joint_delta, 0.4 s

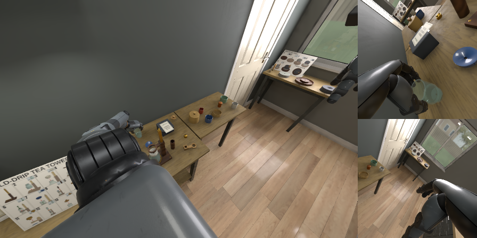R joints 104 45 -63 76 -105 89 -128, 607 4 1467, 0 0 -100, 100 0 0, 96, tips 17 -13 122, 29 106 123, 6 107 125, -18 107 121. L joints -13 54 11 39 112 -37 -91, 234 762 863, 1 25 -97, -100 0 -1, 46, tips 16 -13 124, 26 -77 125, 6 -74 125, -13 -40 61. Torso joints 885. Base. Head 50 46. Camera 102 62 1642, 45 54 -72, 77 -64 0

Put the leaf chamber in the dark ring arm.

R499501500502500499501500 L367562517663543481535485t502480497i499510499m500509498r500499497 T501 B500500500 E499500
